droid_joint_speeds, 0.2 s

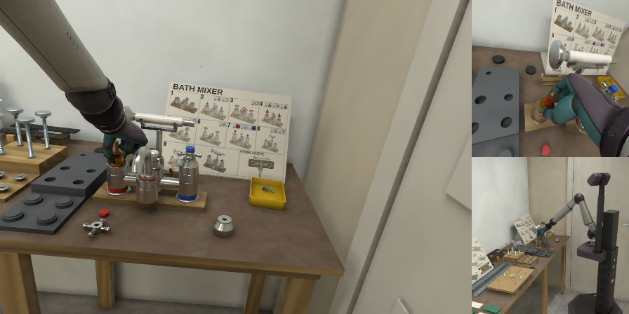R joints -18 25 -5 108 -11 4 45, 588 159 114, 11 33 -94, 97 -22 4, 12, tips 17 28 124, 16 64 125, 7 45 62, -10 43 56, -22 41 51. Torso joints 604. Base. Camera 35 -284 407, 90 23 -36, 29 -95 12

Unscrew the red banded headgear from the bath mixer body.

[0.74, 0.08, 0.77, -0.05, 0.24, 0.04, -0.71, 1.00, 0.000, 0.000, 0.000, 0.000, 0.000, 0.000, 0.000, 0.000, 0.000, 0.000, 0.000, 0.000, 0.000, 0.000, 0.000, 0.000, 0.000, 0.000, 0.00]
